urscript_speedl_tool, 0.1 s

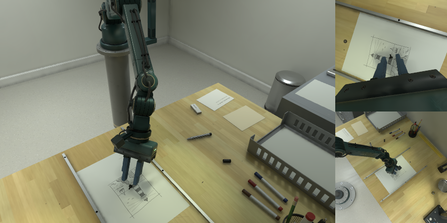R -83 580 421, -15 89 -42, -94 0 34, 26. Camera 1366, 3 62 79, 100 -4 0

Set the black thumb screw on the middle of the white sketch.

speedl(in_tool([-0.029, 0.019, -0.213, 0.00, 0.00, 0.00]), a=5)
rq_move(195)
